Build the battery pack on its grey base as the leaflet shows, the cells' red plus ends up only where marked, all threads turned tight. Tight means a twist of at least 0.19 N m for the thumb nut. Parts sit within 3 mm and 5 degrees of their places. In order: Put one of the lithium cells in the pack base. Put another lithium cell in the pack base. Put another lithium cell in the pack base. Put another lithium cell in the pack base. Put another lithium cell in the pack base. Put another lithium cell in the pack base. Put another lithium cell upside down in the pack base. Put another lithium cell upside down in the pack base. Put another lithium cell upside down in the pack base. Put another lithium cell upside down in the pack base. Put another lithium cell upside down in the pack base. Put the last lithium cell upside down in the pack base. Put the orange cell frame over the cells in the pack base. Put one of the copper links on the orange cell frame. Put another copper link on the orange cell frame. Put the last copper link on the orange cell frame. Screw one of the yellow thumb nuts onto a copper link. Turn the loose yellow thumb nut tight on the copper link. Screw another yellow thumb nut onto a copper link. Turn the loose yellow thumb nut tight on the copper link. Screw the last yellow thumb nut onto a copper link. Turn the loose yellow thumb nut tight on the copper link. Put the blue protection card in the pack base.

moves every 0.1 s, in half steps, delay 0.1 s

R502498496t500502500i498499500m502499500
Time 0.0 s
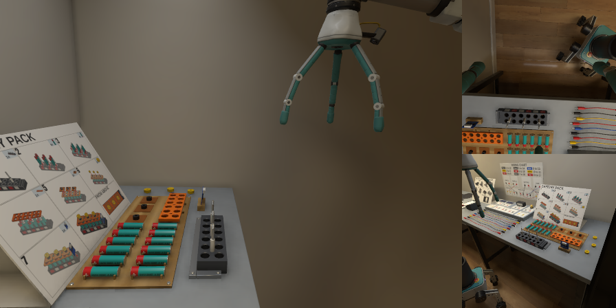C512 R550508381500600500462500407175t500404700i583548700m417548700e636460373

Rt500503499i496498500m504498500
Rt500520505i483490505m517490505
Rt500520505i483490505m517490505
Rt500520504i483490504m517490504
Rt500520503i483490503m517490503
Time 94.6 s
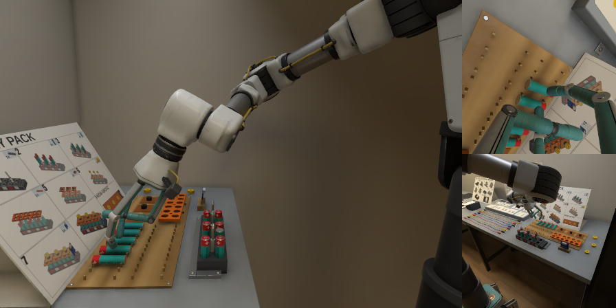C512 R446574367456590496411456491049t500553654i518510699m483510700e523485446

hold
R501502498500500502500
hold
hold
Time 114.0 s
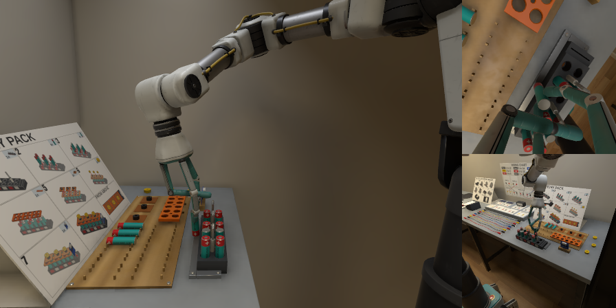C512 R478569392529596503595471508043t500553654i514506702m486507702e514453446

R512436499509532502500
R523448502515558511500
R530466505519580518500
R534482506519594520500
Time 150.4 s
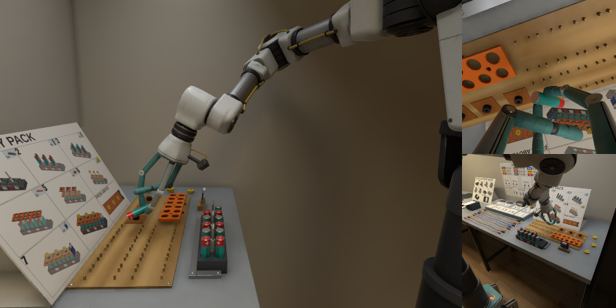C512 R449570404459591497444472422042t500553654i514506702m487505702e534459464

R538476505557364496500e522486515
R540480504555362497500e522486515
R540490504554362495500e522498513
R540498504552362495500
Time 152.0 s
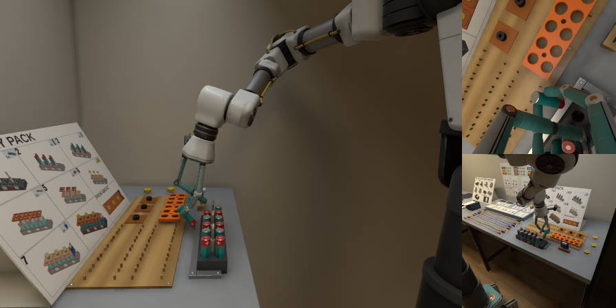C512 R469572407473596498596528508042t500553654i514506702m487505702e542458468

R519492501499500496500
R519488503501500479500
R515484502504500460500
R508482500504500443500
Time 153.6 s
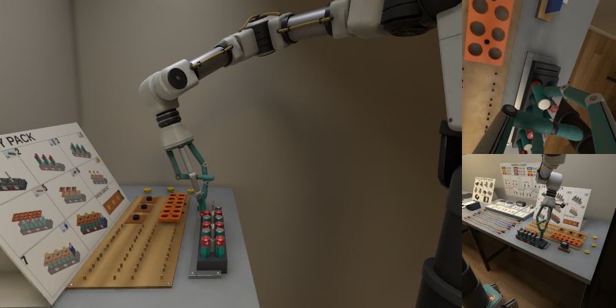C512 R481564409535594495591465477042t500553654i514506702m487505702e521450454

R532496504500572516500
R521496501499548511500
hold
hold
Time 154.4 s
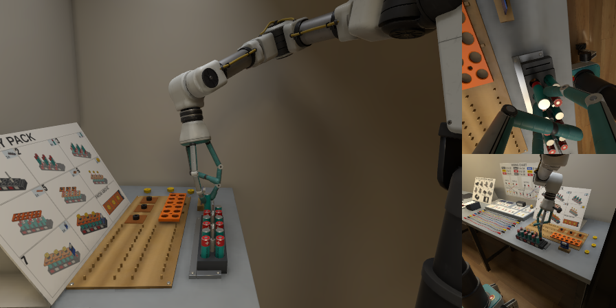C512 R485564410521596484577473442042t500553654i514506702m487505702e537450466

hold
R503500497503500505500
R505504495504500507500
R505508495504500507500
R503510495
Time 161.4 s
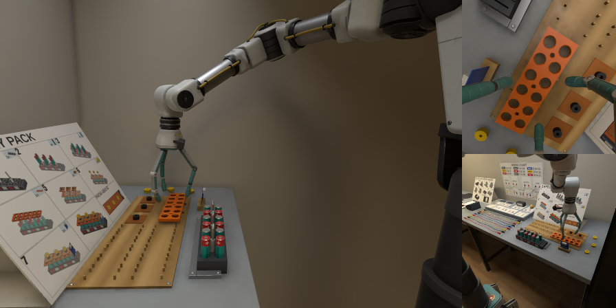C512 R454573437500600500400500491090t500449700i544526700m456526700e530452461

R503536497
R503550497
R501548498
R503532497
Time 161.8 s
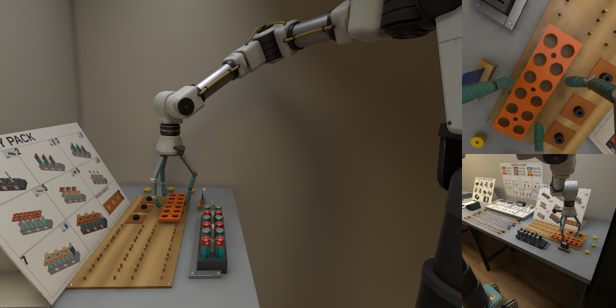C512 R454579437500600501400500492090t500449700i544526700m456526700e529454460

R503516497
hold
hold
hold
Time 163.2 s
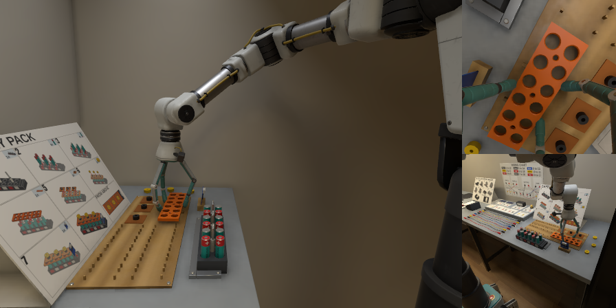C512 R454582437499600501400500492071t500456699i535522699m466522699e528456459

Rt500516498m512487498
Ri487486497
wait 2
R504482499i488485497m511486497
R503464497e505484505
R509438485e515472513
R515416469i490486497m509487497e518464516
R525404451
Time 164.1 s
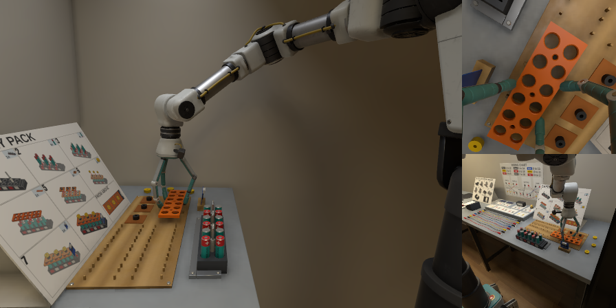C512 R455578437499600501400499492069t500455699i534521699m467521699e529454460

R531398435m508487498
R542412413i491486497
R551434397
R557462383e497488497
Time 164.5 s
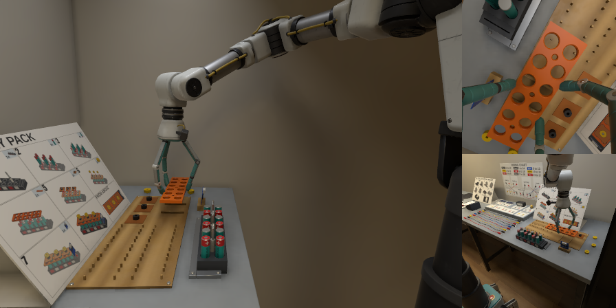C512 R458564428499600501400499492069t500455699i534521699m467520699e533449463

R560482376i492486498m507487498e483494490
R559492374e472494480
R560496376
R554498392
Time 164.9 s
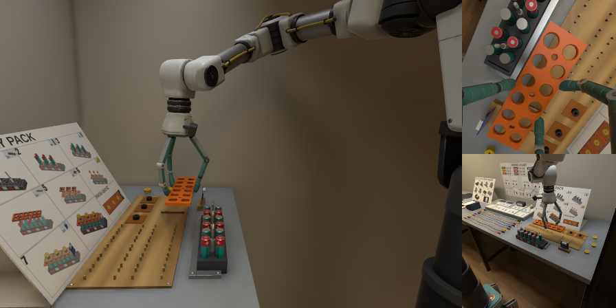C512 R467559410499600501400499492070t500455699i534520699m467520699e531447462

R544498411i493486498m506486498
R531498441
R518498467
R511498485498500499500
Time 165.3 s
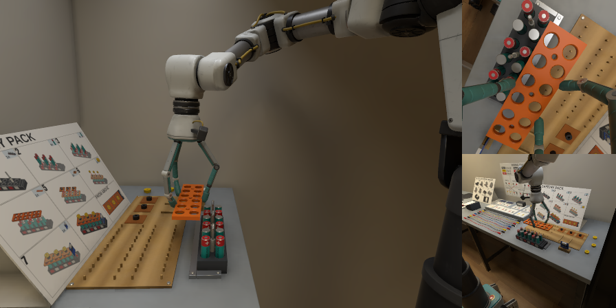C512 R474559394499600501400499492070t500454699i534520699m466519699e526448458

hold
hold
hold
R519498493
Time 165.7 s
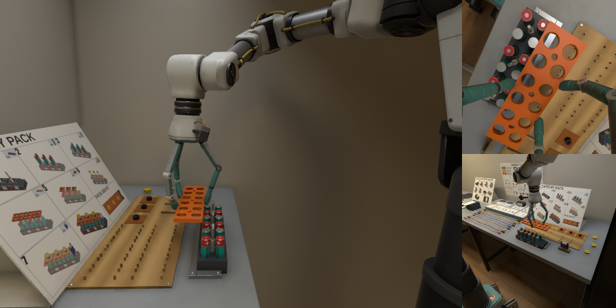C512 R475559393500600500400500492070t500454699i534520699m466519699e526448458

R534498489500498500500
R550500486
R556500484
R558500484
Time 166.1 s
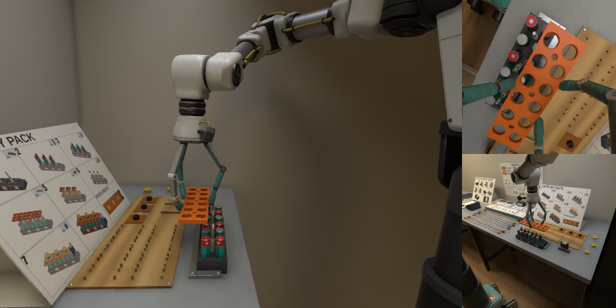C512 R479560392500600500400500492070t500454699i534520699m466519699e527448459

R556502484e513500511
R542504487e508500506
R525506492500498500500e502502501
R509510496
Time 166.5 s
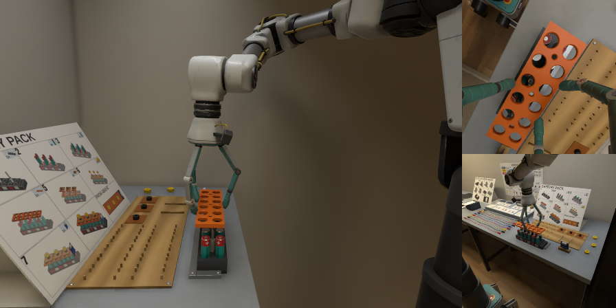C512 R487560389500600500400500491070t500454699i534520699m466519699e529449461

R503514497
R501520498
R504524499e505522503
R504524499e505524503
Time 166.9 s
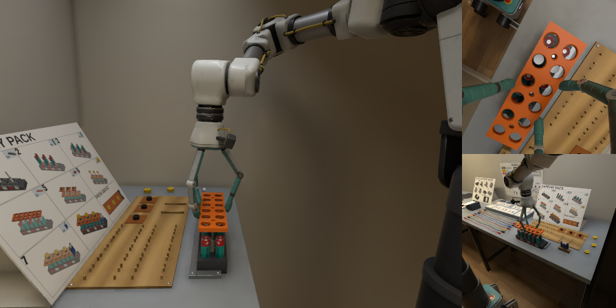C512 R488563389500600500400500491070t500454699i534520699m466519699e529450460

R501522498e507528504
R501518498
R501516498
R503516497
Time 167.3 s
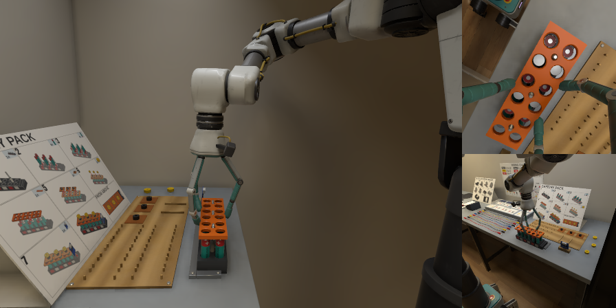C512 R488567389500600500400500491070t500454699i534520699m466519699e529454460

R503518497
R501516498
R502516500
hold
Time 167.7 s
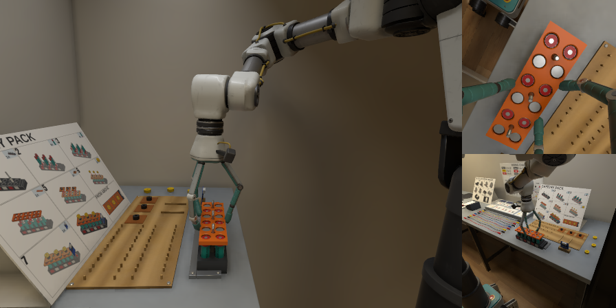C512 R488570389500600500400500491070t500454699i534520699m466519699e528456460

hold
hold
hold
Rt500514498i494491499m505491499
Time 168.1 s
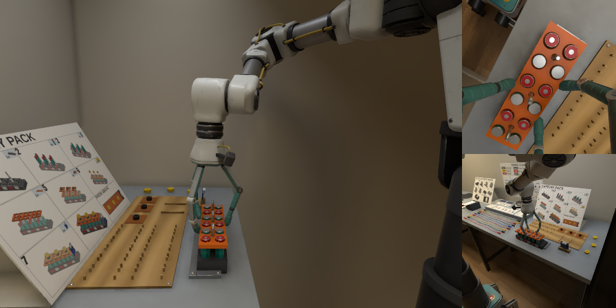C512 R488571389500600500400500491070t500454699i534520699m466519699e528456460

R501498498t500505500i498496500m502497500
Rt500499500i501500500m499500500
Rt500499500i501500500m499500500
Rt500499500i502501500m498501500
Rt500499500i502501500m497501500
Rt500496500i506503500m493503500
Rt500496500i507503500m493504500
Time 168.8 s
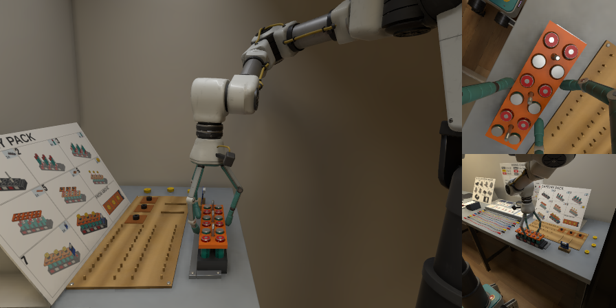C512 R488571389500600500400500491075t500451699i536521699m464521699e528456459

Rt500498500
Rt500501500
R503494497t500503500
R503476497
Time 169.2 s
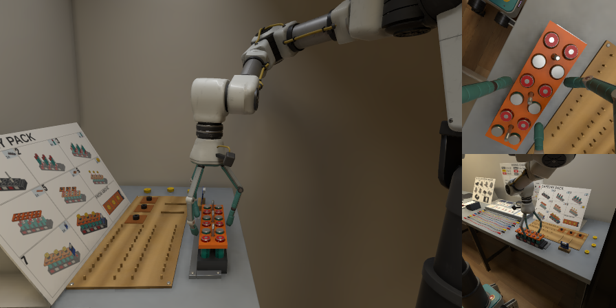C512 R488571389500600500400500491087t500448699i542524699m457524699e528456459

R503452497
R501434498
R501430498
R502448500
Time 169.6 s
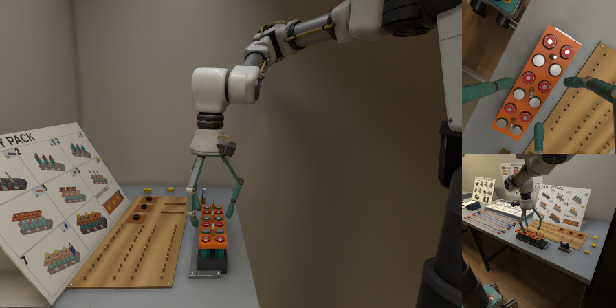C512 R488565389500600500400500491086t500450699i543524699m457524699e529454461

hold
hold
hold
hold
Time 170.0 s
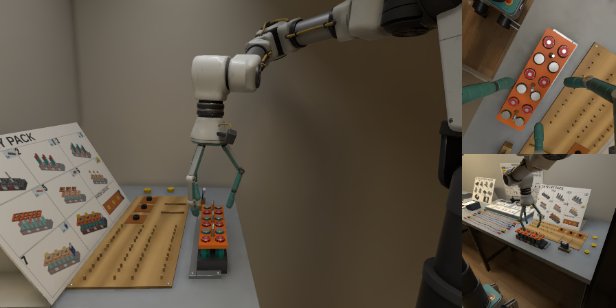C512 R488560389500600500400500491086t500450699i543524699m457524699e531452462

R481494507t500503500i497499500m503499500
R459492518t500508500i493496500m507496500
R426492535t500512500i489494500m511494500e493486496
R403496549500502500500t500512500i490494500m510494500e485484489
R384504558t500512500i490494500m510494500
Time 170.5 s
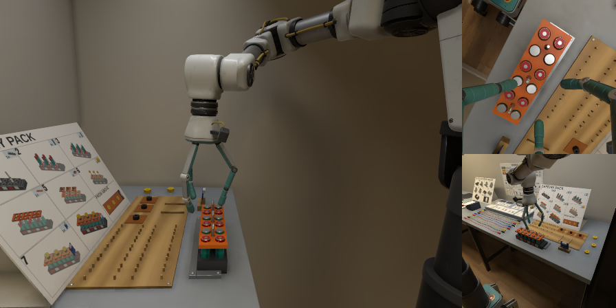C512 R483559392500600500400500491070t500459700i536521699m464521699e530451461

R379514561t500512500i490494500m510494500
R379526561t500512500i490494500m510494500
R379534561t500501500i495497500m505497500
R381538560t500505499i494497499m506497499e452518456
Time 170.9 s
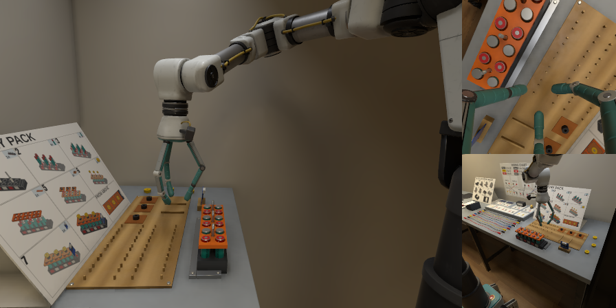C512 R467561400501600500400501491043t500473700i524514699m475514699e526450458

R381540560t500503500i498499500m501499500e448522449
R383542558t500505500i497498500m503498500e444530442
R392544554502502501500t500502499i496498499m503498499e445534435
R421548538t500508498i489494497m511494497
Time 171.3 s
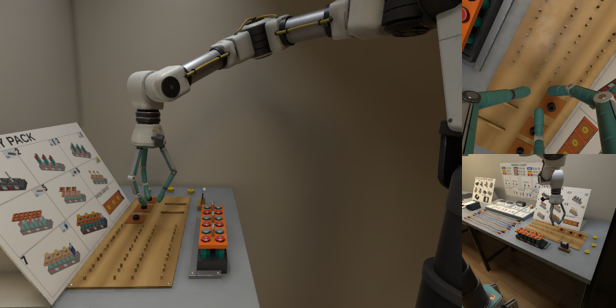C512 R445568411501600500400501491030t500479699i518511699m481511699e517453450

R454548524t500501500i499500500m500500501
R484538510t500504499i496498499m504498499
R497522503t500496501i506503502m495503502
Rt500497501
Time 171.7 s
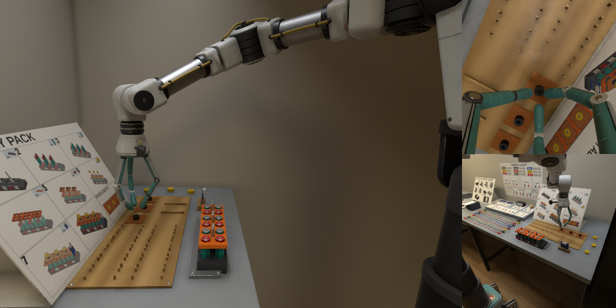C512 R435575416501600500400501492019t500483698i513508698m486508698e511459443

hold
hold
hold
R505510497
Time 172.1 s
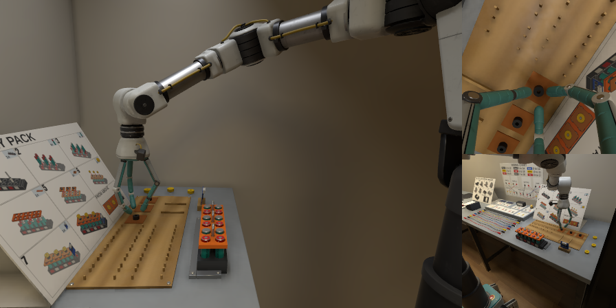C512 R434577417500600500400500492026t500480699i517510699m483510699e511459442

R505522497499500502500
R507532494
R505530497
R503520497
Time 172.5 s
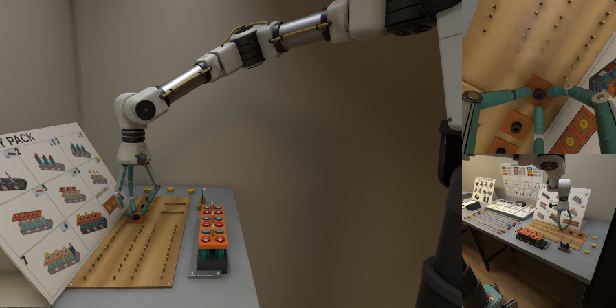C512 R435580417500600500400500492026t500480699i517510699m483510699e511461442

hold
hold
hold
Rt500502500i498499500m502499500
Rt500504500i496498500m504498500
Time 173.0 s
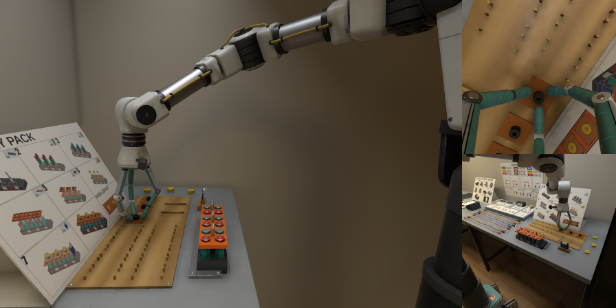C512 R435583416499600500400499492026t500480699i517510699m483510699e511463442

Rt500504500
Rt500504500i496498500m504498500
Rt500501500
Rt500507498i491495497m508495497
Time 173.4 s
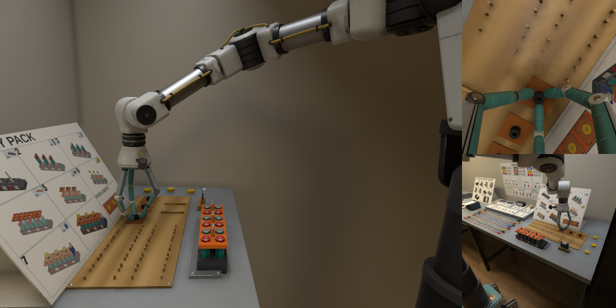C512 R435583416499600500400499492017t500485699i513508699m487508699e511463442

Rt500512496i485491494m515492494
Rt500513495i484491493m516491493
hold
Rt500511496
Ri485491494
Rm516491494
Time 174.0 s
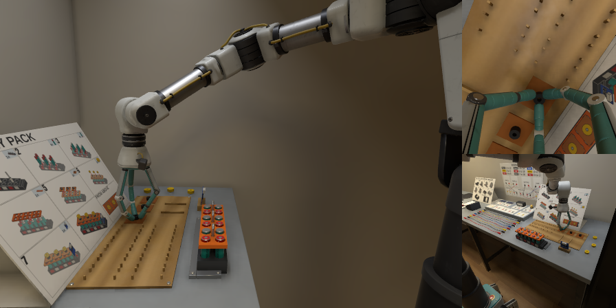C512 R435583416499600500400499492012t500488698i511506698m489506698e511463442

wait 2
R503478497
R509458494
R530436480
R555424464e527450541
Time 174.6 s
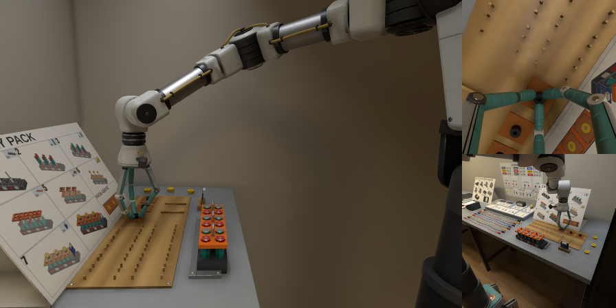C512 R435581416499600500400499492012t500488698i511506699m489506699e512462442

R576416450e537450551
R590414440e536450547
R597420435
R602428431
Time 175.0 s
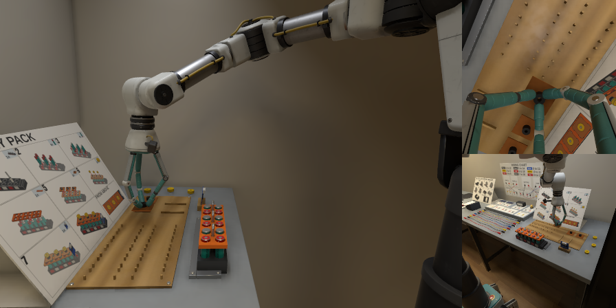C512 R442571411499600500400499492012t500488698i511506699m489506699e517454450

R608446428
R611462425t500510497i484492494
R615478422500498498500
R616490420e516498515
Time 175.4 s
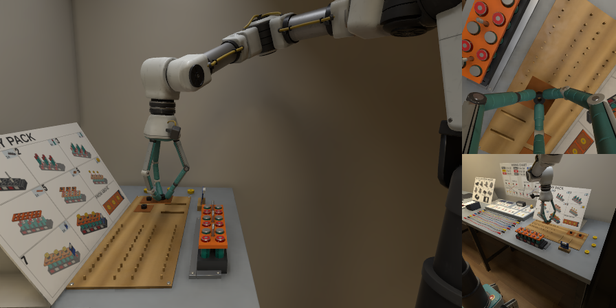C512 R460560399499600500400499492012t500488698i511506699m489506699e523450456

R616496420
R613500423
R597498435
R576500450
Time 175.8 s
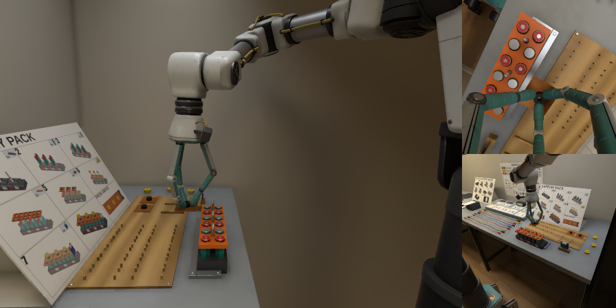C512 R478559387499600500400499491012t500488698i511507699m489506699e524450457

R548498468
hold
R512498491
hold
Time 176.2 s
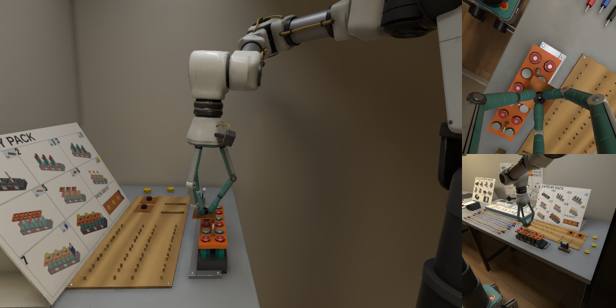C512 R487559380499600500400499491012t500488698i511507699m489506699e524452457

hold
Rm517493493
hold
hold
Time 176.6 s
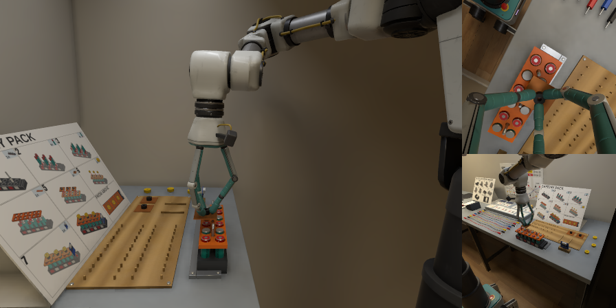C512 R488559380500600500400500491012t500488698i511507699m489506699e524452457

R511498487
R522500474499498502500
R530502462499494502500m516491493
R531502459
